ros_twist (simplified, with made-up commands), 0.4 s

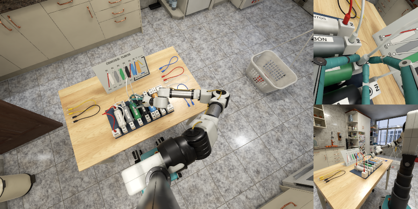R 531 -44 85, 63 60 -50, 74 -67 12, 16, tips 0 -21 199, 9 7 198, -8 5 197. Base. Camera 44 -33 1122, 32 -15 -93, -44 -90 0

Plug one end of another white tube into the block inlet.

twist: {linear: {x: -0.002, y: 0.008, z: 0.039}, angular: {x: -0.20, y: 0.20, z: 0.00}}
gripper: {position: 0.018}
thumb: {thumb_x: 0.000, thumb_y: 0.000, thumb_z: 0.000}
index: {index_x: 0.000, index_y: 0.000, index_z: 0.000}
middle: {middle_x: -0.002, middle_y: 0.002, middle_z: 0.000}
cmd_vel: {linear: {x: 0.000, y: 0.000}, angular: {z: 0.000}}
